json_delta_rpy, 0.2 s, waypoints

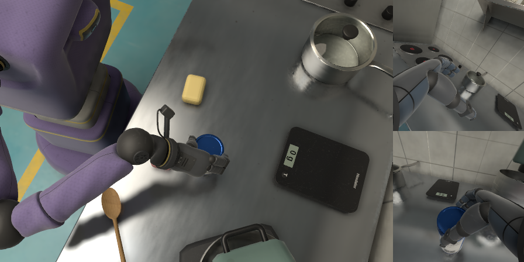R 595 -262 123, 22 47 -85, 93 -36 5, 71, tips 21 -7 106, 26 80 106, 7 80 106. L 492 203 261, 64 -64 -43, -70 -71 1, 83, tips 17 11 104, 26 -92 107, 7 -92 107. Camera 599 -483 910, -5 32 -95, 97 22 3

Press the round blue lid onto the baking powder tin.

{"right": {"position": {"x": 0.1, "y": 0.0, "z": -1.5}, "grip": 0.87, "thumb": {"thumb_x": 0.0, "thumb_y": -2.0, "thumb_z": -0.5}, "index": {"index_x": 0.0, "index_y": 2.0, "index_z": 0.0}, "middle": {"middle_x": 0.0, "middle_y": 2.0, "middle_z": 0.0}}, "left": {"position": {"x": 0.1, "y": 0.2, "z": -0.3}, "rotation": {"roll": 0.0, "pitch": -0.1, "yaw": 0.0}}}
